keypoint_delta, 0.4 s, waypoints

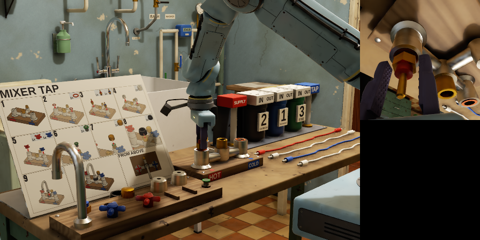R 55 328 1312, 0 100 0, -19 0 98, 35. Base. Camera 399, 0 20 98, 100 0 0

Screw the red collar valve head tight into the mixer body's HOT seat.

R489500491538500530460500470 B500500500
